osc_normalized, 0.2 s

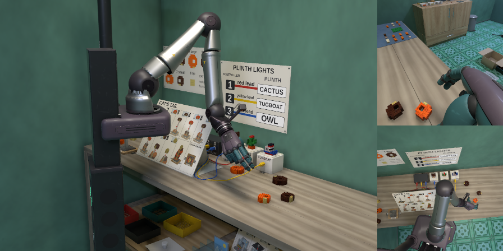R 398 -237 139, 54 -26 -80, -43 -90 0, 81, tips 15 -1 125, 24 95 126, 7 95 125, -10 40 66, -21 40 59. Base. Camera -212 -1426 602, 29 93 -24, 95 -30 0

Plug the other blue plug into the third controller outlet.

[-0.048, 0.063, 0.169, -0.018, -0.060, 0.189, -0.69, 0.000, 0.000, 0.000, 0.000, 0.000, 0.000, 0.000, 0.000, 0.000, 0.000, 0.000, 0.000, 0.000, 0.000, 0.000, 0.000, 0.000, 0.000]
